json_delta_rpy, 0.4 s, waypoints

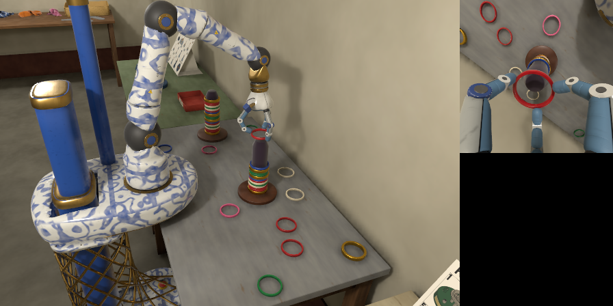R 453 0 260, 3 -13 -99, -18 97 -13, 62, tips 0 -46 149, 29 19 134, -30 19 133. Base. Camera -9 -991 837, 29 80 -52, 94 -33 2

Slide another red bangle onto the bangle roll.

{"arm": {"position": {"x": 1.5, "y": -2.0, "z": -34.9}, "rotation": {"roll": 0.2, "pitch": 0.4, "yaw": 0.0}, "grip": 0.33, "thumb": {"thumb_x": 0.0, "thumb_y": 8.8, "thumb_z": -1.1}, "index": {"index_x": -4.8, "index_y": -3.7, "index_z": -2.0}, "middle": {"middle_x": 4.8, "middle_y": -3.8, "middle_z": -2.1}}}
